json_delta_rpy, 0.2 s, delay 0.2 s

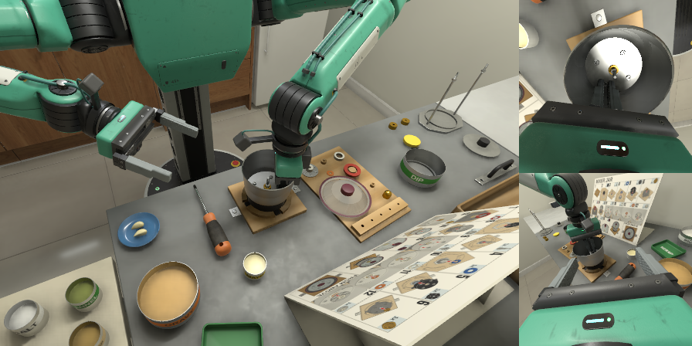R 509 -167 183, 63 73 -26, 76 -65 0, 110. L 581 24 62, 0 0 -100, -88 47 0, 8. Base. Camera 906 -231 550, -58 35 -74, 46 89 6

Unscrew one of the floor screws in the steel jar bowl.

{"left": {"rotation": {"roll": 0.0, "pitch": 0.0, "yaw": -0.2}, "grip": 0.21}}
